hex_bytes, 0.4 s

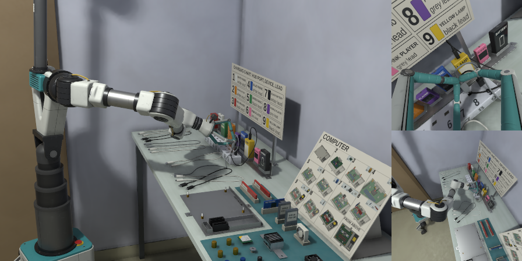R 211 708 2016, 91 41 8, -32 80 -51, 1, tips 0 0 167, 10 6 167, -8 5 167. Base. Camera 796, 0 31 95, 100 -1 0

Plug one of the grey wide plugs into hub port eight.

7CC81579978F8D57FBFFF800800800800800800800800800800800800
